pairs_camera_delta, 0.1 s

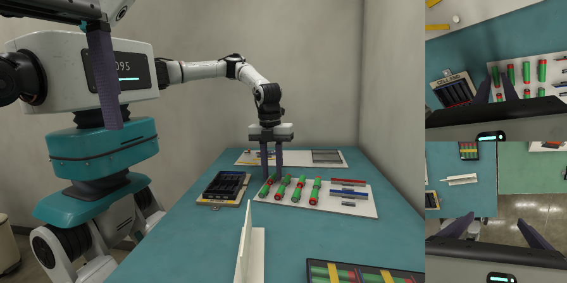R -162 -10 251, 10 97 23, -46 25 -85, 128. L 193 109 766, 10 97 23, 88 2 -48, 31. Base. Camera 329, -10 -97 -23

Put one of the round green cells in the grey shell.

R: position x=+0 y=-1 z=+0 | L: position x=+1 y=+0 z=+0 grip=-19 | base forward=+0 left=+0 turn_left=+0.0
